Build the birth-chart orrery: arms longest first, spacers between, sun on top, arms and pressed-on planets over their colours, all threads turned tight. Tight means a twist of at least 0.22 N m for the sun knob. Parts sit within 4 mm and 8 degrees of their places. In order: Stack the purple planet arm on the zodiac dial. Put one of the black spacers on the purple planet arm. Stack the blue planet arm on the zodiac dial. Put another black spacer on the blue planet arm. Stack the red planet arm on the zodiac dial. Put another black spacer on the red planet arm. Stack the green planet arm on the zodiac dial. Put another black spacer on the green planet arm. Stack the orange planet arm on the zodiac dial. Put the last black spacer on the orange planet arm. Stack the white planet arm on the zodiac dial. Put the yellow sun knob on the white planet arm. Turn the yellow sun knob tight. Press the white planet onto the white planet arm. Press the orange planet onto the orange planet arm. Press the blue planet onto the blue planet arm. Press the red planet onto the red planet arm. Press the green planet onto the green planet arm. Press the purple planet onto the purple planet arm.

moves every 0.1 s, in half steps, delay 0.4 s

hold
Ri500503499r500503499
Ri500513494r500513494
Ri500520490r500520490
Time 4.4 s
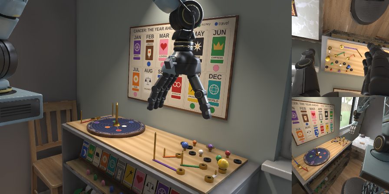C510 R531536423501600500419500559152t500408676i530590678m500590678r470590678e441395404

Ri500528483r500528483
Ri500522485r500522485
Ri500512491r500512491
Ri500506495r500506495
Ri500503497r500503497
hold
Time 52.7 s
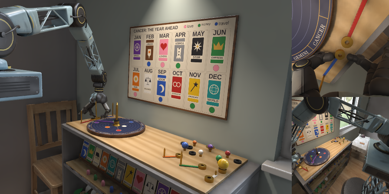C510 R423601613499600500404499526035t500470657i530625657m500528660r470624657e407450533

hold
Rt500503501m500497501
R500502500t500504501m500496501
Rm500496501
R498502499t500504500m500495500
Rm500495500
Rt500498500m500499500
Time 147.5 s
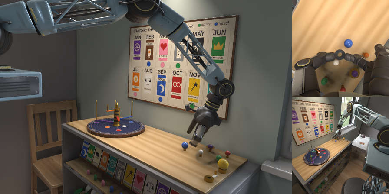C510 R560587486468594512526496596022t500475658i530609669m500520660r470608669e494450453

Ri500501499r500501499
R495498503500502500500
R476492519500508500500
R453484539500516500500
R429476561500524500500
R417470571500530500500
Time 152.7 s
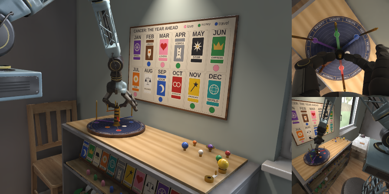C510 R462570567500594535600497508022t500474658i530610668m500520660r470609668e432404494

Rt500498500m500502500
R500498500t500498500
R500474500t500494501i500501499m500506501r500501499
R503446497t500494500i500507495m500508500r500508495
R510428482t500497500i500511492m500506500r500511492
R525432461497502500500t500500499i500511492m500503500r500511492
R548462438494504500500t500501500i500508494r500508494
R561496420493506499500i500504496r500505496e511488478
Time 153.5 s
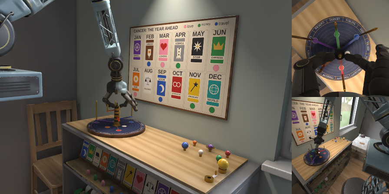C510 R462567568500594535600497508030t500471658i530610668m500524660r470610668e429401493

R568518408493506499500i500502498r500502498e531500479
R570522407492506501500i500503497e540504479
R568524406492506501500e545508478
R568524408493506502500i500505496r500503497e545510478
R567524407494506500500
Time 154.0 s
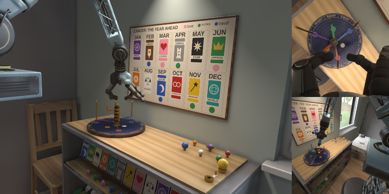C510 R472557554502595532600497505036t500469658i530621660m500528660r470623658e428394486

R567524407493506499500i500503497
R567524407492506501500r500504496
R567524410492506501500
R568522408492508501500
R567522407493506502500r500504496
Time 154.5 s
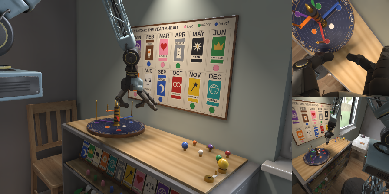C510 R489563530502596526600497500035t500469658i530625657m500528660r470622660e440397479

R568522408494506500500
R568524408493506499500e543524484
R567524407492506501500e539528489
R567522410492506501500e540530487
R568522408493508502500e544530482
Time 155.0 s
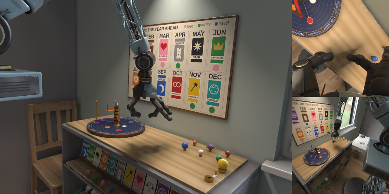C510 R507569507502598520600499495035t500469658i530625656m500528660r470622659e452401473

R568522408494506500500e545532481
R567524407493506499500e545534481
R567524410492506501500
R568522408492508501500
R568522408493506502500
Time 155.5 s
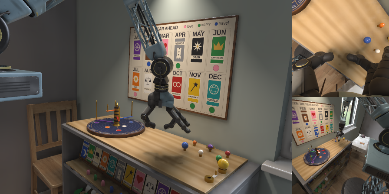C510 R524575483502599514599499489035t500469658i530625656m500528660r470622659e463409469

R567522407494506500500
R567524407494506500500
R567524407493508499500
R567522410492506501500
R560520417493506502500
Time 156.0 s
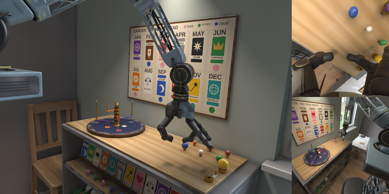C510 R542581459501600508599500484035t500469658i530625656m500528660r470622659e475419463

R554518428494504500500e533548481
R539514449496504499500
R525508468
R513502485
R506502490
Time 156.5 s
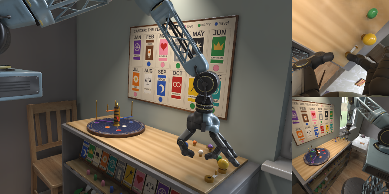C510 R558587437500600502598501479035t500469658i530625656m500528660r470622659e486432456

hold
hold
hold
hold
hold
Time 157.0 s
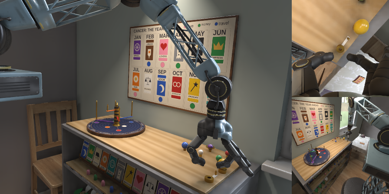C510 R564589430500600501597500477035t500469658i530625656m500528660r470622659e488435454

R499522502499504502500
R499546502499506502500
R499560502
R498552499
R498538499
R500524500
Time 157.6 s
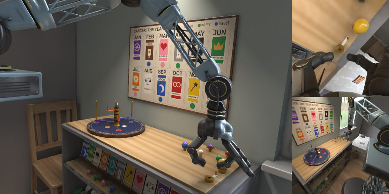C510 R563591430500600500597500476035t500469658i530625656m500528660r470622659e489438455

R502514501
R500508500
R497504500
hold
Rm500500501
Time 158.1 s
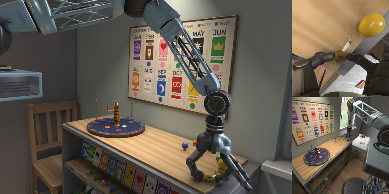C510 R563602430499600500597500475035t500469658i530625656m500528660r470622659e492445454

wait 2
R498502499t500503500m500497501r500503497
R497502497t500505500m500496500
Rm500496500
R497500500t500504500m500496500
Rm500496500
Rt500498500m500500501
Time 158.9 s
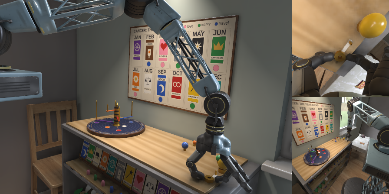C510 R563602430500600500597500475031t500471658i530625656m500526660r470621660e492445454

Rt500504497i500496503m500490495r500502499
Rt500512494i500493506m500479489r500498501
Rt500518490i500493506m500472483r500494505
R500500500t500517491i500492506m500475485r500492506
Rt500518491i500492506m500473484r500492506
R500496500t500518492i500492506r500492506
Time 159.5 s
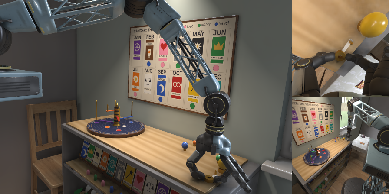C510 R563602430500600500597500475024t500474657i530623658m500522659r470622660e492445454

R500484500i500492505r500492505
R500470500i500492505m500472484r500492505
R500460500i500492505
R500458500i500492505r500494503
R500468500i500492504r500494503
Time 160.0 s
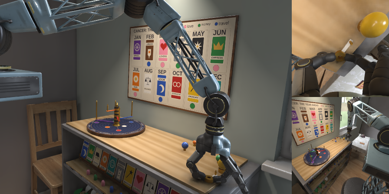C510 R563602430500600500597500475022t500476656i530611667m500521659r470611668e492444454

R498480499
R500488500i500496502r500495502
R500492500i500497501r500496502
Ri500497501r500496502
hold
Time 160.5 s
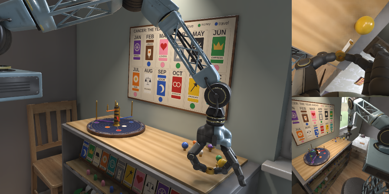C510 R563593430500600500597500475022t500476657i530599674m500521659r470601674e489438454

hold
R491472511500504500500e487480515
R481448526500506500500e471460528
R462444554500512500500e457448544
R443460575500516500500e450454558
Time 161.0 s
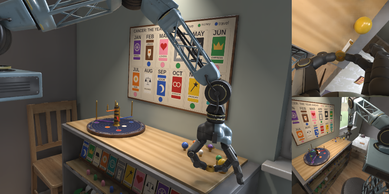C510 R563592430500600500597500475022t500476657i530594676m500521659r470595676e489437454

R435472591500520500500
R432478594500520500500
R431480596499520502500
R432480594499520502500
R433480596499520502500
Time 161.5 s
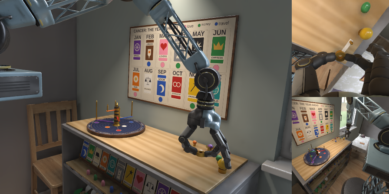C510 R554582442500600500594500466022t500476657i530594676m500522659r470595676e481428462

R431482596500520500500
R430482593500520500500e430480563
R430482593502520501500e428484562
R433480596502520501500e426484558
R432480595499520502500
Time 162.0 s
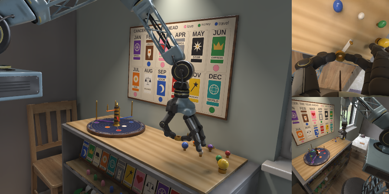C510 R535577469500600500585499448022t500476657i530594676m500522659r470595676e463418482

R432480594499520502500
R431480596500522500500
R432480595500522500500
R432480594500520500500
R432482594500520500500
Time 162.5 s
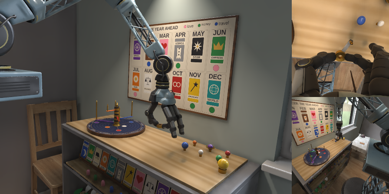C510 R519572490500600500576500434022t500476657i530594676m500522659r470595676e447415494

R432482595502520501500
R430482593500520503500e418504540
R432480594500520500500
R431482596500520500500
R432480597500520500500
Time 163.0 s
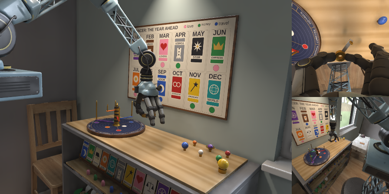C510 R502568514500600500562499421022t500476657i530594676m500521659r470595676e427412505

R433480593500520500500
R433480596500520500500
R430482593500520500500e427516524
R433482593500520500500e428520522
R438484587502518501500m500471483r500499500e437518517
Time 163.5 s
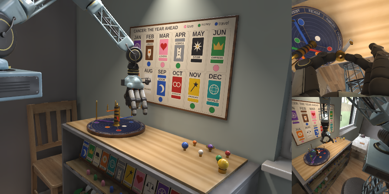C510 R482562541500600499545499411022t500476657i530594676m500521659r470595676e402414516

R445484577502516501500
R463488552500512500500
R477494533500508500500
R487496518
R492496509
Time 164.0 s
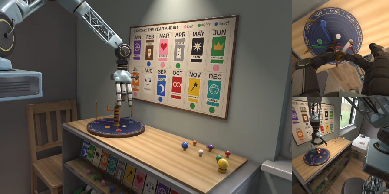C510 R466558563500600499529500404022t500476657i530594676m500521659r470594677e385418521

hold
hold
hold
hold
hold
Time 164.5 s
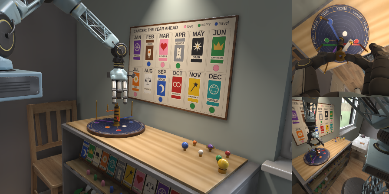C510 R462557568500600499525499403022t500476657i530594676m500521659r470594676e382419521

R500516497503500500500
R500530497
R498536496
R498532499501500498500
R500530497
R501528498
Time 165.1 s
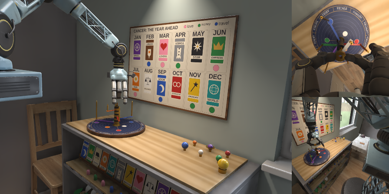C510 R462558568500600500525500403022t500476657i530594676m500521659r470594676e382419521

R500524500
R500520500
R503516500
R503510500
hold
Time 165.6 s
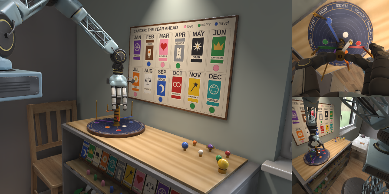C510 R462566568500600501525501403022t500476657i530594676m500521659r470594676e384423524

hold
Rt500508496m500484492
Rt500500501m500499500
Rt500499500m500500501
hold
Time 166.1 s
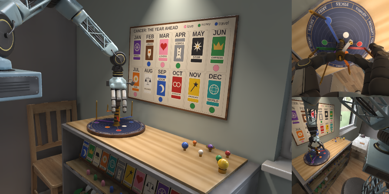C510 R461569568500600501525501403022t500476657i530594676m500521659r470594676e385424524

Rt500499500m500500499
R502500501t500499500m500500499
R500478500t500495500i500502499m500504499r500502499
R500454500t500494501i500515492m500505500r500515492
R501438498t500496501i500520489m500505500r500517491e483470483
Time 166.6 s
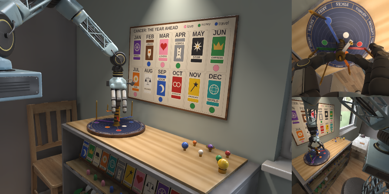C510 R461569568500600501525501403026t500474657i530594676m500523660r470594676e385425525

R501442498t500499501i500517490m500502501r500517490
R500458500i500514490r500515489
R499472502i500512491r500513490
R500484500r500510492
R500490500i500505496
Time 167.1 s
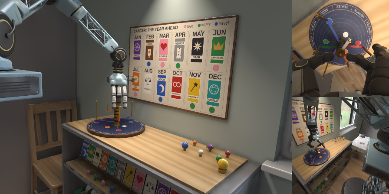C510 R462560568500600501525501403036t500469658i530610668m500528660r470608669e382419522

hold
hold
Rr500501499
hold
hold
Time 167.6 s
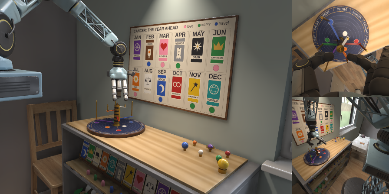C510 R462555568500600501525501403035t500470658i530624658m500528660r470623658e381417520

Rt500493508m500507507
Rt500476518m500526517
Rt500456520m500548518
Rt500447510m500552509
Rt500464503m500535501
Rt500479498m500517498
Rt500490497
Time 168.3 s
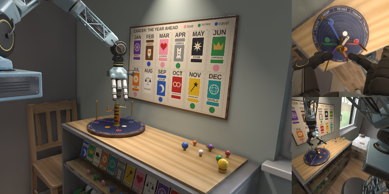C510 R462555568500600501525501403052t500462666i530624657m500538669r470625657e381417520

Rt500495498
R503500497500498500500t500499499m500498500
R518498482500490500500t500503499m500494500
R537498460500482500500t500507500m500492500
R556502440500474500500t500509499m500491499
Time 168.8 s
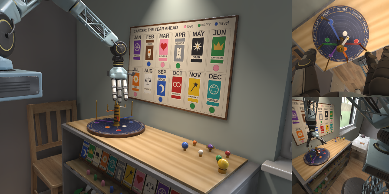C510 R462555568500600501525501403152t500410677i530624657m500591678r470625657e381417520

R568510430500468500500t500510499m500490499
R574514424500464500500t500509500m500490500e572488483
R575516422500462500500t500508500m500490500
R573514421500464500500t500507500m500489500
R574514424500464500500t500506500m500489500
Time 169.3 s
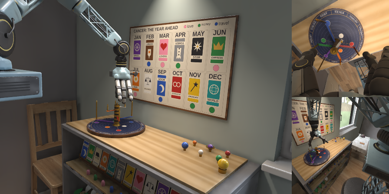C510 R470555559500600501539501408139t500417676i530624657m500580678r470625657e391413517

R575516422500464500500t500507500m500489500
R575516422498464499500t500507500m500489500
R574514424500464500500t500508499m500488500e573502473
R574514424500464500500t500509499m500488500e574504472
R574516424500464500500t500509500m500488500
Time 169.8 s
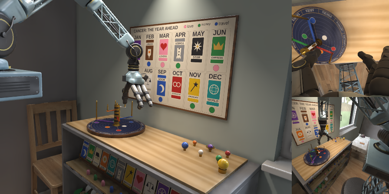C510 R489559540500600501567501426112t500428676i530624657m500564678r470625657e411411511

R575516422498464499500t500509500m500488500
R575514422500464500500t500509500m500489500
R574514424500464500500t500509500m500495500
R574516423500464500500t500509500m500495500
R575516422498464499500t500510500m500496500
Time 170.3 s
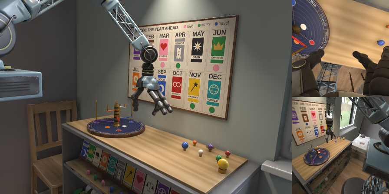C510 R508563520500600501587501451083t500439676i530624657m500546678r470625657e431411502

R575514422501464498500t500511500m500496500
R574514424501464498500t500512500e567516452
R575514422501464498500t500503500m500494499r500500501
R572516425500464500500t500511498i500496503m500480495r500496504
R574516423500464500500t500502500i500500499m500501500r500500501
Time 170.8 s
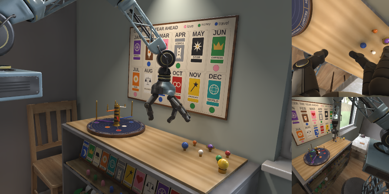C510 R528567501500600500598500482061t500452676i530624657m500536678r470625657e451414490

R575516422500464500500t500503500i500501499m500501501
R575514422500464497500m500511503
R574516424500464497500t500501500i500502499m500505501
R574514424501464498500
R574516424500464500500
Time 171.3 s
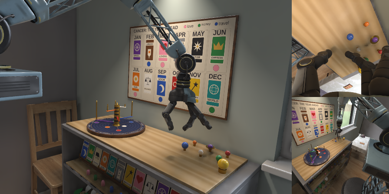C510 R545571483499600500599501511038t500463675i530622659m500524676r470623658e464419480

R575516422500464500500r500502498e550540442
R571516427501464498500
R562512434501470498500
R550510445500476497500
R536506465500484497500
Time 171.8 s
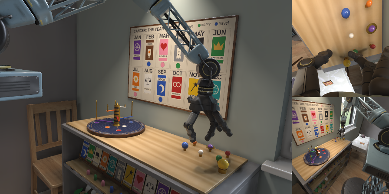C510 R566575462499600500589501546048t500463676i530625657m500534678r470623658e482429461

R523504480498488499500
R513502488500494500500
R507502492
hold
hold
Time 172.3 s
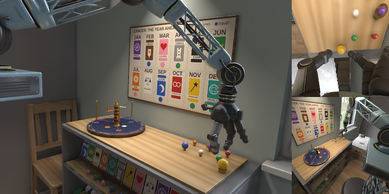C510 R579578449500600500577500564048t500463676i530625657m500534678r470623659e489435451

hold
R500498500500498500500
hold
hold
R499500502
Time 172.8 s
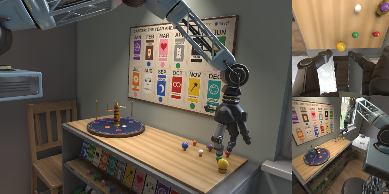C510 R581578447500600500575500566048t500463676i530625657m500534678r470623659e490437449

hold
R499504502
R500522503
R503544505
R502556504
R500552503500502497500
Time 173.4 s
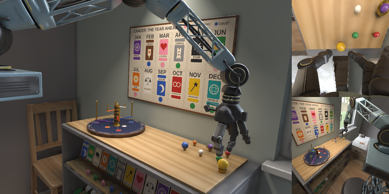C510 R580578447500600500575500566048t500463676i530625657m500534678r470623659e490436449

R500538500
R500524500
R500514500
R498510499
hold
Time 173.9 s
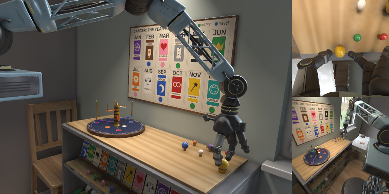C510 R581589448500600500575500566048t500463676i530625657m500534678r470623659e493443450

hold
hold
Rt500503500m500496500r500502498
R498498499t500506500m500495500
Rt500510500m500495500
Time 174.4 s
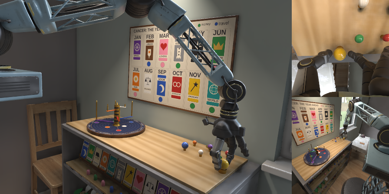C510 R581592447501600500575499566048t500463676i530625657m500534678r470623659e494446450

R498500499t500504500m500495500
Rt500499500m500498500
Rt500504498i500498502m500490497r500501499
Rt500510497i500494505m500483494r500497502
R500498500t500514496i500491508m500479493r500493506
R500484500i500492507r500492506
